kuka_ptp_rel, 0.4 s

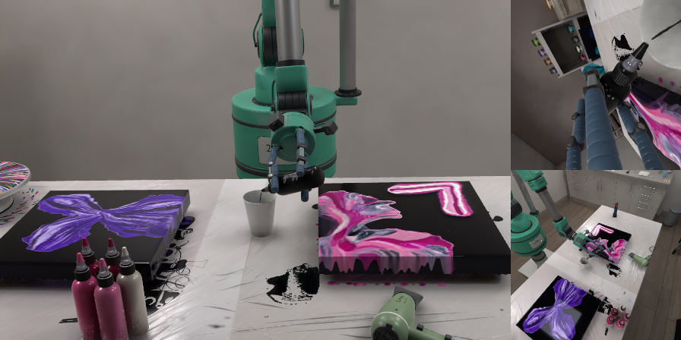R joints -7 6 49 107 6 -55 65, 795 74 151, 96 4 -28, -24 -41 -88, 61. Torso joints 156. Camera 1948 148 640, -92 -12 -37, -11 99 -6

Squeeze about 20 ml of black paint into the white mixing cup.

PTP_REL {A1 4.81, A2 -1.67, A3 -0.40, A4 0.20, A5 -5.75, A6 1.59, A7 27.97}
GRIP(57.2)
